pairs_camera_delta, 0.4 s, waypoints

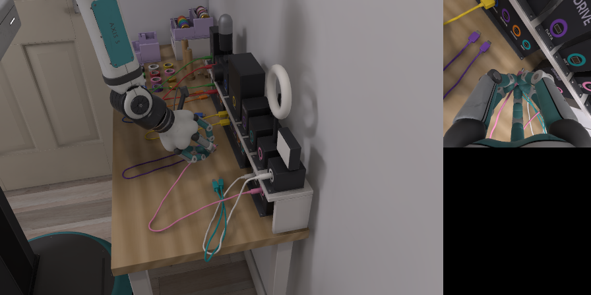R -41 1 964, 58 39 72, 30 71 -63, 9, tips 0 -13 145, 11 -4 144, 7 9 144, -6 11 145, -12 -5 145. Base. Camera 682, -2 -80 -60

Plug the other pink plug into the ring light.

position x=+18 y=+39 z=-72 rotation rx=+1.8 ry=+10.8 rz=+4.4 grip=-9 thumb thumb_x=+0 thumb_y=+1 thumb_z=-1 index index_x=-2 index_y=+1 index_z=-1 middle middle_x=-2 middle_y=-3 middle_z=-2 ring ring_x=+1 ring_y=-5 ring_z=-2 little little_x=+4 little_y=+3 little_z=-2 | base forward=+0 left=+0 turn_left=+0.0
